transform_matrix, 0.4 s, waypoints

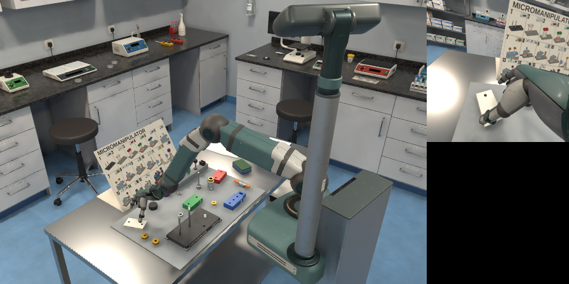R 693 263 73, 10 45 -89, 98 -20 0, 59, tips 15 -4 125, 16 97 126, 6 44 74. Base. Camera -471 875 1125, 65 -58 -49, -67 -74 0
matrix: 0.180 0.979 0.096 0.693 0.868 -0.204 0.452 0.263 0.462 0.002 -0.887 0.073; gripper: 0.059; thumb: 0.015 -0.004 0.125; index: 0.016 0.097 0.126; middle: 0.006 0.044 0.074
base: 0.000 0.000 0.000

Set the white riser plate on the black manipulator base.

matrix: 0.184 0.978 0.100 0.694 0.861 -0.210 0.463 0.268 0.474 0.001 -0.881 0.022; gripper: 0.060; middle: 0.006 0.044 0.073
